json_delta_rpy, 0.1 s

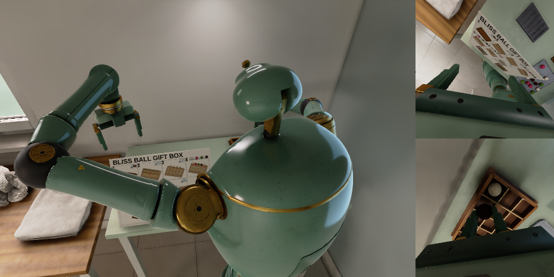R 498 -493 81, 1 0 -100, -95 -32 0, 31. L 425 277 433, 0 0 -100, 0 -100 0, 110. Base. Camera -248 383 891, 66 -44 -61, -58 -81 -3

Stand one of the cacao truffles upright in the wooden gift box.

{"right": {"position": {"x": -0.3, "y": 0.4, "z": -3.7}, "grip": 0.26}}
